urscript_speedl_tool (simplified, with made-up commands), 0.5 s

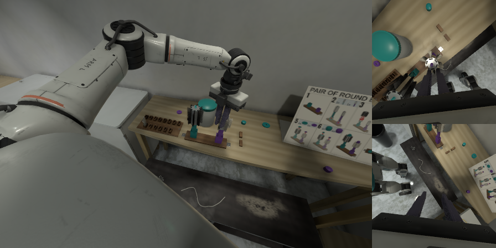R 437 249 52, -16 96 24, 84 0 55, 51. L 149 401 396, 0 100 0, 67 0 -75, 15. Base. Head 38 46. Camera 577, 0 72 70, 100 0 0

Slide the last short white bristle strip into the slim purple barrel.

right: speedl(in_tool([0.000, 0.000, 0.000, 0.00, 0.00, 0.00]), a=5)
right: rq_move(154)
left: speedl(in_tool([-0.024, -0.045, -0.124, 0.00, 0.01, -0.07]), a=5)
left: rq_move(218)
set_base([0.000, 0.000, 0.000])
set_head([0.00, 0.00])
